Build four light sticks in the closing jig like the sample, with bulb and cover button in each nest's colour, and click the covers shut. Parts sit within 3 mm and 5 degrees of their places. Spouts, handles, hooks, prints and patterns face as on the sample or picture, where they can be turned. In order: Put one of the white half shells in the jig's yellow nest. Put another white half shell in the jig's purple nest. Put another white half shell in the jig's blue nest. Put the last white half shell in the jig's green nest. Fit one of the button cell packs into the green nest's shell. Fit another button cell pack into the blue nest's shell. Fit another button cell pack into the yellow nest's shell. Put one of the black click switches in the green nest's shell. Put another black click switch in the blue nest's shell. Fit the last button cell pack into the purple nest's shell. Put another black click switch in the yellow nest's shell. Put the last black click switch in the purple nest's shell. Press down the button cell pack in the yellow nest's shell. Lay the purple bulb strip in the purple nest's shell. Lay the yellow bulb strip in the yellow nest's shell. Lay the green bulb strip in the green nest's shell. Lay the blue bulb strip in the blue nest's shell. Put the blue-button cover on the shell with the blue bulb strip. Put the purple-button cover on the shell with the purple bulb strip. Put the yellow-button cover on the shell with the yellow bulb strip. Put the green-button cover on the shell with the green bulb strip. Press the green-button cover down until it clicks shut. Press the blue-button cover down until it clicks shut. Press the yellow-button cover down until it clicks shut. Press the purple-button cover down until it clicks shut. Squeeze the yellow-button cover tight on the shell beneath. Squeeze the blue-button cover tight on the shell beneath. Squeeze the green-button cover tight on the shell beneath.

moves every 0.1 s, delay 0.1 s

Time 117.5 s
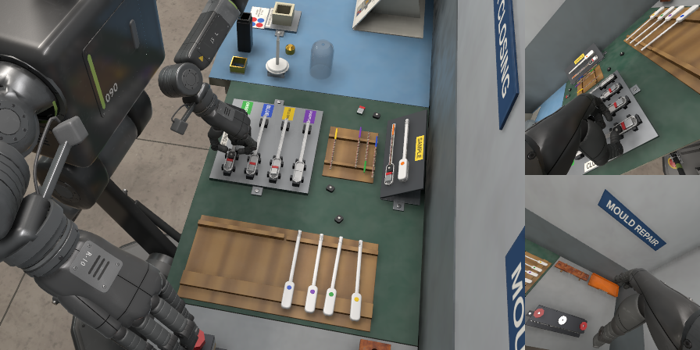C553 R469653320500600500593500464096t515488623i521606624m504606625r487607622l472604602e372627318 L486769470500600500401500516010t518471607i517435608m506457574r490460566l478461559e492699544

L547491519500481506500e513471511
L554494522500480507500
L559497523500479506500
L559499523499478505500
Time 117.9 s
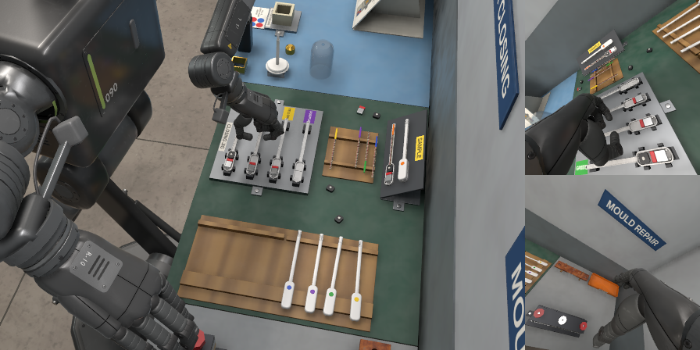C553 R469653320500600500593500464096t515488623i521606624m504606625r487607622l472604602e372627318 L499766475493600499400493496012t517472607i517434608m506456574r490460566l478461559e496688548

L557499523499478504500
L557499524499478503500
L557499524500479501500
L558500524501479499500
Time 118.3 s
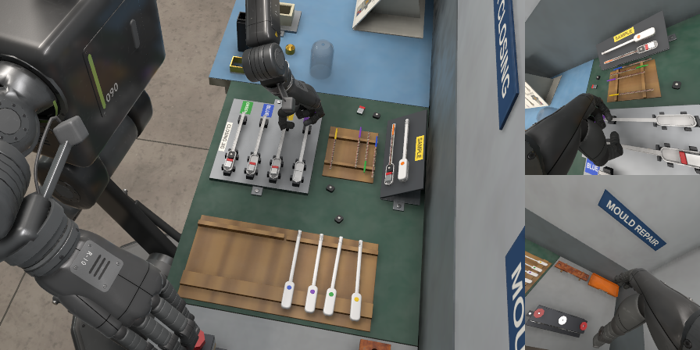C553 R469653320500600500593500464096t515488623i521606624m504606625r487607622l472604602e372627318 L522765485487599495407486467012t517472607i517434608m506456574r490460566l478461559e498680550

L557501522501479498500e512500491
L555504522502478498500
L553507522503478497500
L550510520504479496500
